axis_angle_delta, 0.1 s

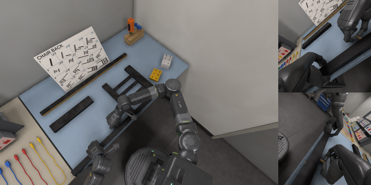R 457 -162 3, 2 1 -100, 24 97 1, 0, tips 18 37 106, 19 55 107, 6 45 62, -10 43 56, -22 42 50. L 458 13 15, 0 0 -100, -97 26 0, 26, tips 15 -25 124, 24 -66 125, 6 -66 125, -10 -43 56, -22 -42 51. Base. Camera 274 -46 930, 16 -40 -90, -87 -49 7

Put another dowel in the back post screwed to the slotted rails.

right position: -0.2 0.1 0.1; thumb: 0.0 0.3 -0.1; index: 0.0 -0.3 -0.2; middle: 0.0 0.0 0.0; ring: 0.0 0.0 0.0; little: 0.1 -0.1 0.1
left position: 0.0 0.0 0.0; rotation: -0.19 -0.70 -0.69 0.1; gripper: 1.1; thumb: 0.3 -2.8 -1.0; index: -0.2 1.4 -0.5; middle: -0.1 1.4 -0.5; ring: 0.0 0.0 0.0; little: 0.1 0.1 0.0
base: 0.0 0.0 0.0
